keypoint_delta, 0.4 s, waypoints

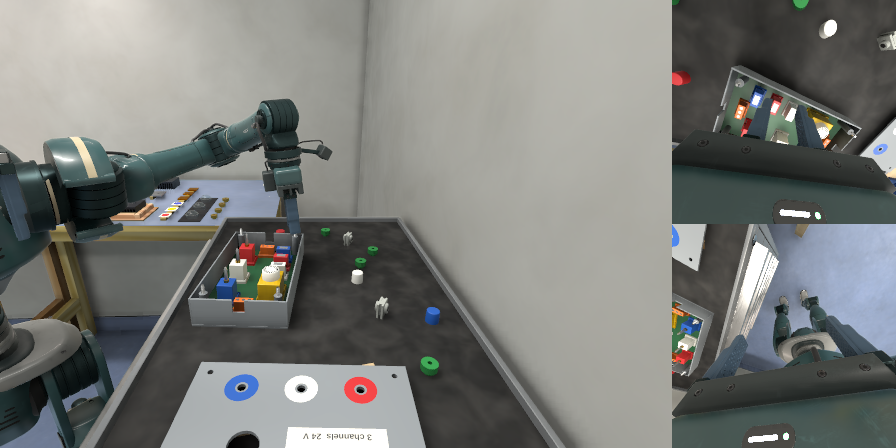R -386 156 313, 0 100 0, -71 0 -70, 110. L -78 262 655, 13 99 -3, 23 -6 -97, 33. Base. Camera 1457, 1 37 93, 100 -3 0

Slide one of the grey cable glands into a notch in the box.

R500500500 L570499590527499515468503491 B500500500
